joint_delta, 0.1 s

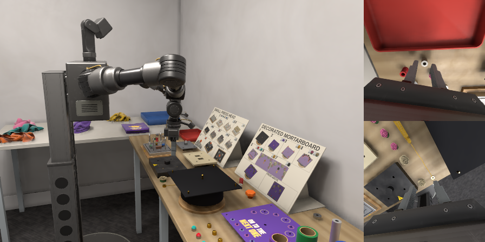R joints 106 42 -124 126 -64 -3 6, 417 -290 166, 0 0 -100, -28 -96 0, 46. L joints 85 34 -126 55 -55 18 -74, 605 445 42, 0 0 -100, -20 -98 0, 32. Torso joints 823. Base. Camera 129 -1496 611, 25 94 -23, 97 -26 1

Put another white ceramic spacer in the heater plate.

L479488498473513506496500 B500500500
